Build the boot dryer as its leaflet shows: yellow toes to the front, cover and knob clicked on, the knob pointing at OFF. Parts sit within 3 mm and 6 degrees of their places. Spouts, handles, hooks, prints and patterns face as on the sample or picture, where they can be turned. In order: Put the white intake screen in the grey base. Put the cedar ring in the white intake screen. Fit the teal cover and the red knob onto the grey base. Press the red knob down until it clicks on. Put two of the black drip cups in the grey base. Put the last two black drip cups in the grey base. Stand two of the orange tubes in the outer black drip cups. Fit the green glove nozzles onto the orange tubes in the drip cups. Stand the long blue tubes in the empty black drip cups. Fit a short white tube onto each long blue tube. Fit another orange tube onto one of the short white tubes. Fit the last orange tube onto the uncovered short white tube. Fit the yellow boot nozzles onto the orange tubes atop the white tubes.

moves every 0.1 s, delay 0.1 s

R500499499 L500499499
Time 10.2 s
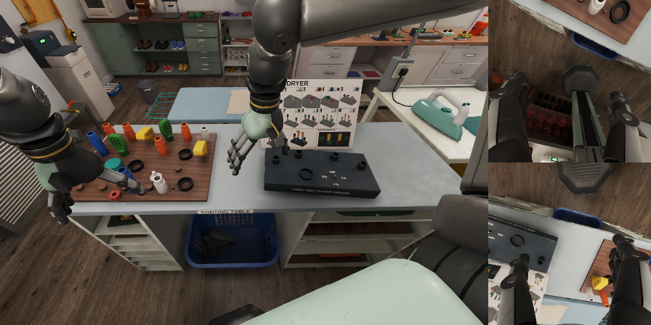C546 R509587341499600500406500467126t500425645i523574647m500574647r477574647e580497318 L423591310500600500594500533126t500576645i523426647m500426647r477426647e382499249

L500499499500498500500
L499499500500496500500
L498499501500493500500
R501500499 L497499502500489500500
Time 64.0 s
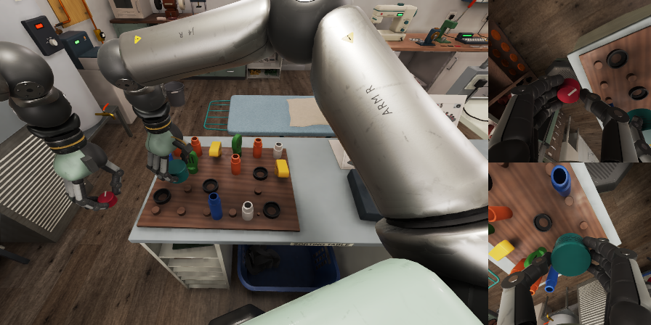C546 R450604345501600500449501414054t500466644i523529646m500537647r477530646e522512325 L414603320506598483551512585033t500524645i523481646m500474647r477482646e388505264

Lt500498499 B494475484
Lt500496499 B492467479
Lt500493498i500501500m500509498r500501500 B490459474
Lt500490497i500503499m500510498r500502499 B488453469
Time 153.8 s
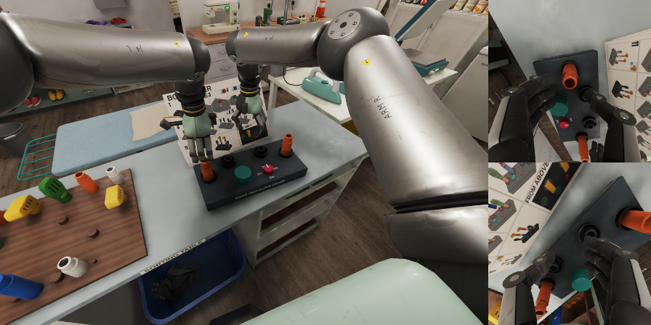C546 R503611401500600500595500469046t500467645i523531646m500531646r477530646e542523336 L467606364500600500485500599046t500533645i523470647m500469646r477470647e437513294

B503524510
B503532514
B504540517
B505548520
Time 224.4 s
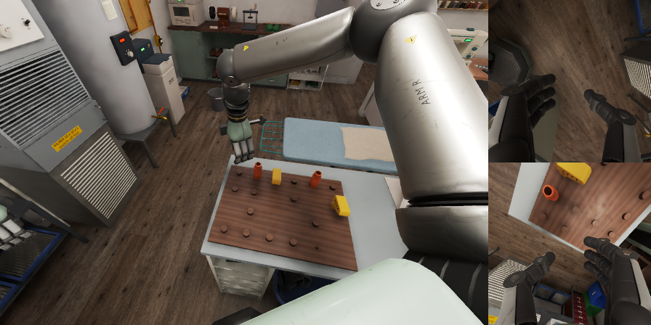C546 R495617375501600500543500409046t500468645i523530646m500531647r477531646e556515334 L331643314500600500429500571046t500532645i523470646m500469646r477470646e368543252

hold
hold
hold
L497502497
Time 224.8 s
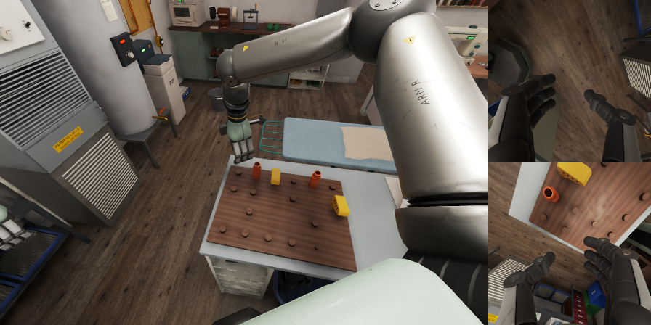C546 R493617375500600500543500410046t500468645i523530646m500531647r477531646e551516334 L329642314500600500429500571046t500532645i523470646m500469646r477470646e364544252

hold
hold
hold
hold
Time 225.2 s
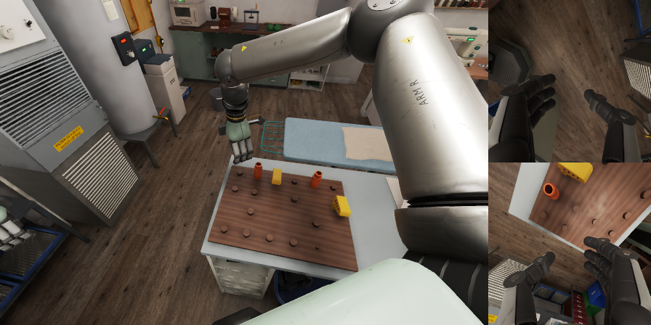C546 R494617375500600500543500410046t500468645i523530646m500531647r477531646e552516334 L330643314500600500429500571046t500532645i523470646m500469646r477470646e365544252

R505503502
R507507506e500512505
R512513512e504521509
R517518517e506526510
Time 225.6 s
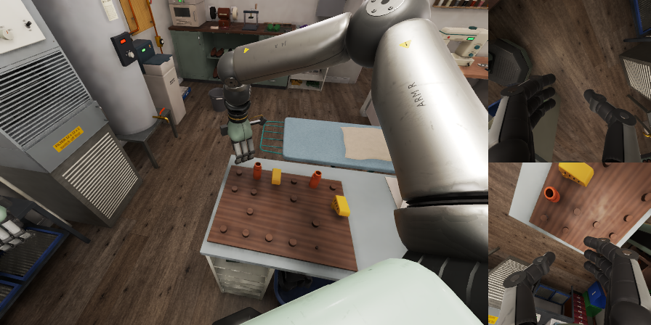C546 R496620378500600500543500410046t500468645i523530646m500531647r477531646e553520336 L330643314500600500429500571046t500532645i523470646m500469646r477470646e365544252

R523523522e507529510
R526526525e504529509
R527527526e501529508
R525527525e499530507
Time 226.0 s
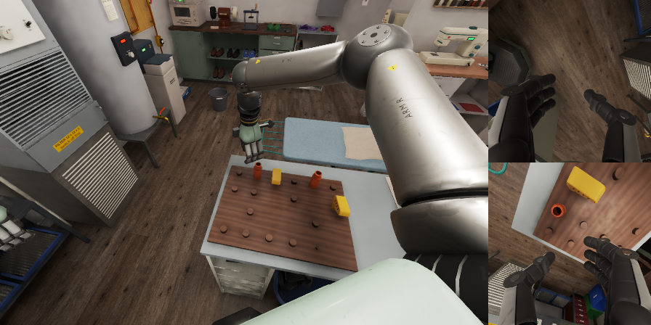C546 R506631389500600500542500409046t500468645i523530646m500531647r477531646e556531340 L330642314500600500429500571046t500532645i523470646m500469646r477470646e364544252

R523524522e496528506
R519520519
R514514514
R510509508
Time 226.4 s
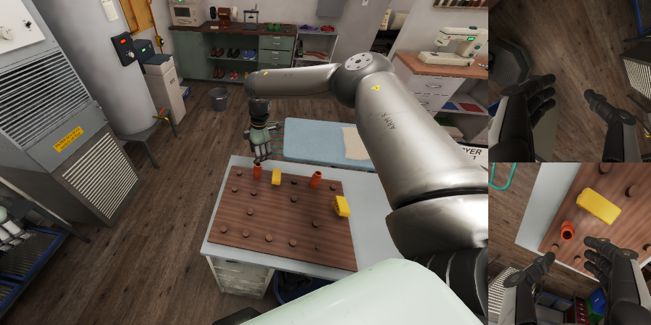C546 R514641398500600500542500409046t500468645i523530646m500531647r477531646e556541341 L330643314500600500429500571046t500532645i523470646m500469646r477470646e364544252

R505503503
hold
hold
hold
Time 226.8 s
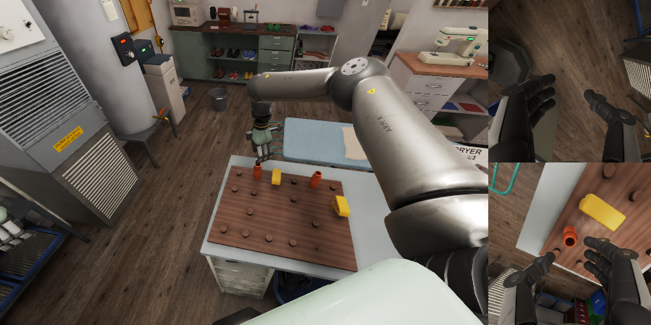C546 R514642399500600500542500409046t500468645i523530646m500531647r477531646e556541342 L330643314500600500429500571046t500532645i523470646m500469646r477470646e364544252

hold
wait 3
R501508498
R502517498
R502524498
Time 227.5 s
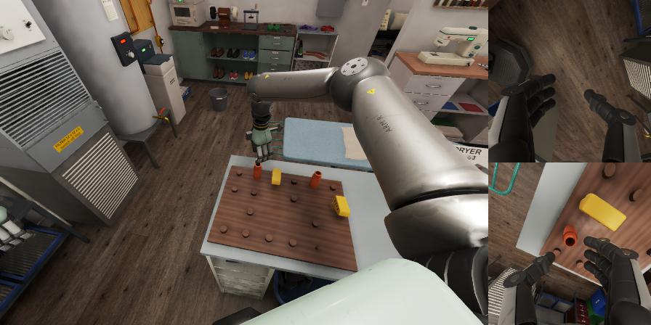C546 R514644399500600500542500409046t500468645i523530646m500531647r477531646e555544342 L330643314500600500429500571046t500532645i523470646m500469646r477470646e365544252

R502525499e492525500
R501524499500499500500e492528502
R502521499e492522499
R502515498
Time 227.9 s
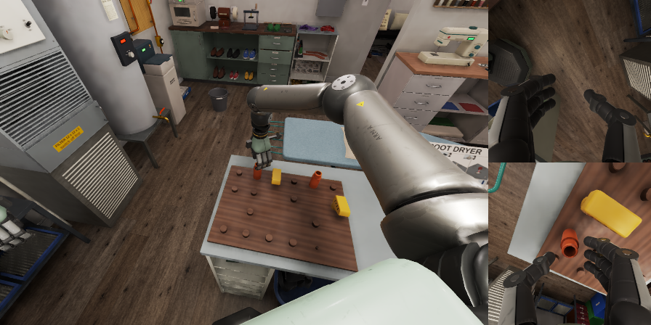C546 R515655399500600500543500410046t500468645i523530646m500531647r477531646e554552342 L330642314500600500429500571046t500532645i523470646m500469646r477470646e365544252

R501509498
R501504499
R501502499
hold
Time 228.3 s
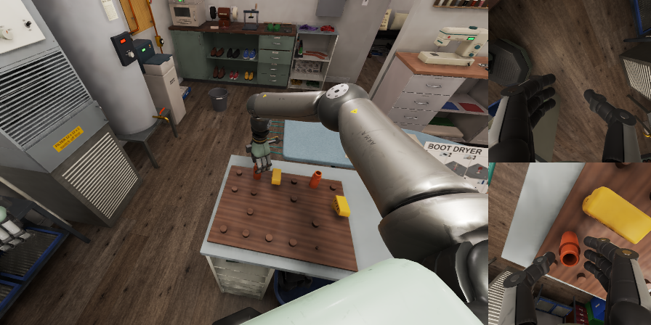C546 R515659399500600500543500410046t500468645i523530646m500531647r477531646e553554342 L330642314500600500429500571046t500532645i523470646m500469646r477470646e364544252

hold
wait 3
Rt500503500i500497500m500496500r500497500
Rt500507500i500494500m500493500r500493500
Rt500510500i500491500m500490500r500490500
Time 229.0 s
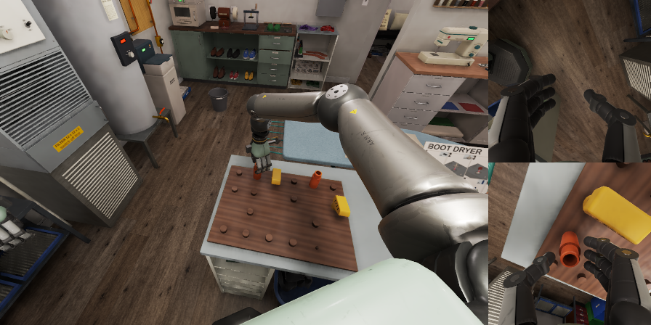C546 R514659399500600500543500410043t500469645i523529646m500529647r477529646e553554342 L330642314500600500429500571046t500532645i523470646m500469646r477470646e365544252

Rt500503500i500500501m500499500r500500501
Rt500505499i500498500m500497500r500498500
Rt500501500i500499500r500499500
Rt500505500i500495500m500495500r500494500
Ri500495500m500495500
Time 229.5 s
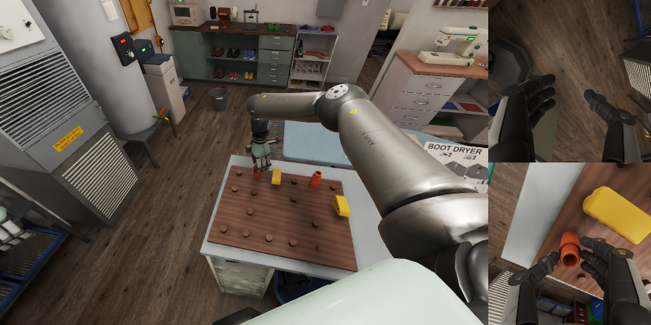C546 R514659399500600500543500410029t500476645i523524647m500523647r477524647e553554342 L330642314500600500429500571046t500532645i523470646m500469646r477470646e365544252

Ri500495500m500499500r500496500
Rt500503499i500499499m500497499r500499499
Rt500508497i500498499m500495498r500497499
Rt500512495i500497498m500492497r500496498
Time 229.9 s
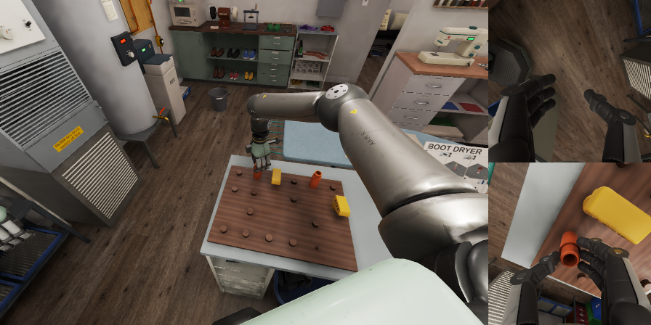C546 R514659399500600500543500410027t500478645i523520646m500522647r477519646e553554342 L330642314500600500429500571046t500532645i523470646m500469646r477470646e365544252

Rt500511496
Rt500510497i500496499m500489497r500496499
Rt500508498m500487497
hold
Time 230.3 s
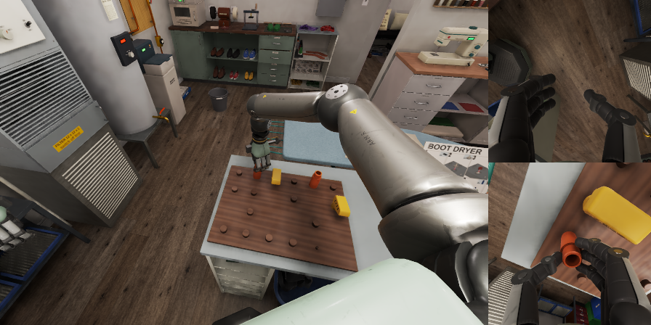C546 R514659399500600500543500410024t500482643i523516645m500524647r477515645e553554342 L330642314500600500429500571046t500532645i523470646m500469646r477470646e365544252

Rm500486496
Rt500509497i500499500r500499500
hold
hold
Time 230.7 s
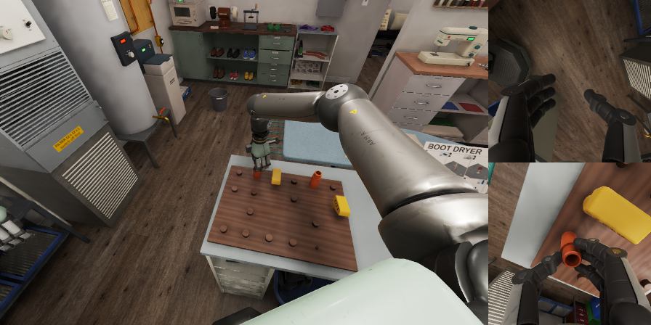C546 R514659399500600500543500410024t500481644i523514644m500524647r477513645e553554342 L330642314500600500429500571046t500532645i523470646m500469646r477470646e365544252

R502497498
R502494498
R502488499
R501482499t500508498m500486496
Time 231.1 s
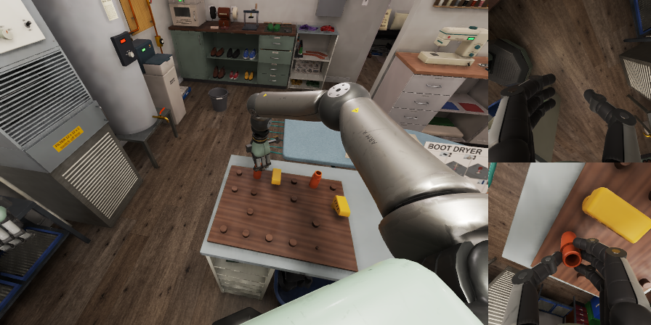C546 R515656399500600500543500410024t500481644i523514644m500524647r477513645e554553342 L330642314500600500429500571046t500532645i523470646m500469646r477470646e365544252

R499474498
R496466496
R492461493t500507498m500487497
R487459490t500506498i500501501m500489497
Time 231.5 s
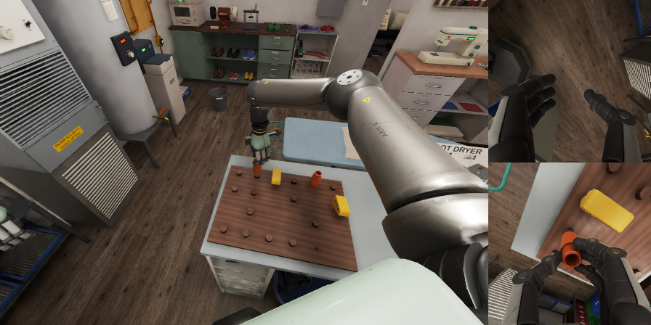C546 R512643398500600500543500410024t500481644i523514644m500523647r477513645e556544342 L330642314500600500429500571046t500532645i523470646m500469646r477470646e364544252

R482458488t500505499r500501501
R478458486500499500500t500504499i500501501m500490498r500502501
R476459485t500503499i500501501e483476496
R475459484t500502499i500502500m500491498r500502500e479472494
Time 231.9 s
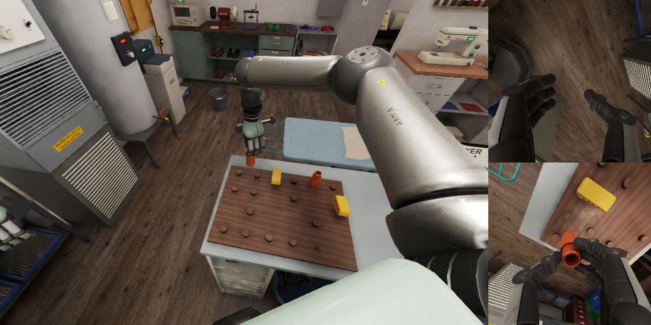C546 R503625392500600501544501410025t500480645i523516646m500523648r477514646e554534340 L330643314500600500429500571046t500532645i523470646m500469646r477470646e364544252

R474459484499499500500m500492498e476469491
R475459484t500502499i500502500m500493498r500502500e476470489
R475458485t500503499m500492497e476473488
R476460485t500507498i500499500m500490497r500499500e475474486
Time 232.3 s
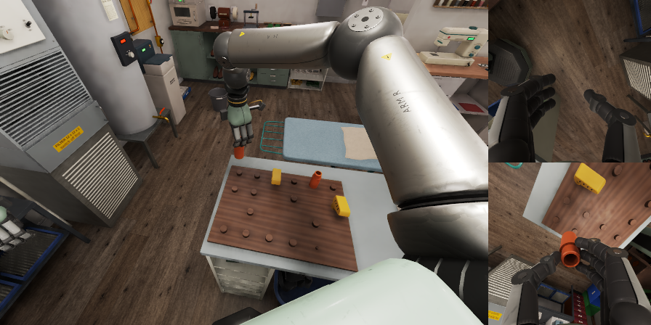C546 R491608386500600500545500411026t500479645i523517646m500522647r477516646e546520336 L330643314500600500429500571046t500532645i523470646m500469646r477470646e365544252

R477461486500499500500t500510497i500497500m500489497r500497500e475477486
R481466487t500512496i500496499m500489497r500496499e476479486
R485473489e479483487
R490482493t500508498i500499500m500490497r500499500
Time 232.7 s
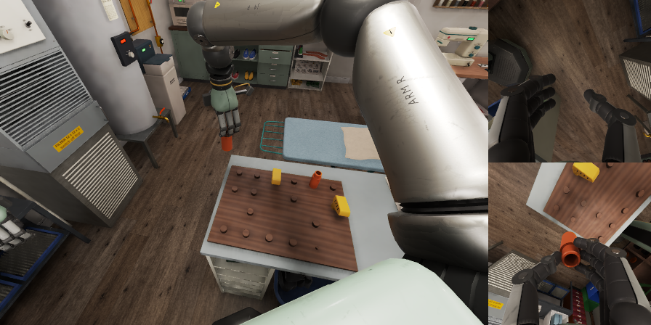C546 R482593381500600500546500411024t500481645i523514645m500523648r477513645e538510330 L330643314500600500429500571046t500532645i523470646m500469646r477470646e365544252

R495489496t500505499i500501501r500501501
Rt500503500i500502501m500491498r500502501
R502499499t500502500i500503501m500492498r500503501
Rt500502499
